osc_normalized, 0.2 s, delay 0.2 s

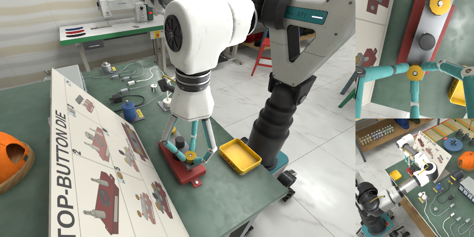R 547 83 83, 0 0 -100, -96 27 0, 23, tips 0 -17 199, 16 9 199, -16 9 199. Base. Camera 712 308 444, -38 -65 -65, -85 52 -2

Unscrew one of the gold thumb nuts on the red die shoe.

[0.000, 0.000, 0.000, 0.002, 0.000, 0.695, 0.91, 0.000, 0.000, 0.000, 0.000, 0.000, 0.000, 0.000, 0.000, 0.000, 0.000, 0.000, 0.000]
